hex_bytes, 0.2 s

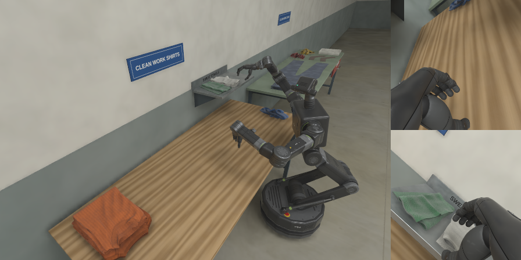R 354 600 1766, -43 88 17, -82 -47 33, 56, tips 15 12 124, 21 82 125, 4 84 125, -12 87 122, -28 92 108. L 263 913 1261, 0 100 0, -26 0 -97, 50, tips 15 -14 125, 21 -79 126, 4 -80 126, -12 -80 122, -27 -82 110. Base. Camera 1045, -3 53 85, 100 5 0

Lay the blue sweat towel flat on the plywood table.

6D16C07BA84484B7647E08008008008007F48008007F38008007CA8007FF78B8008008008008008008007AA800800800800800800800800800800800800800800800800800800
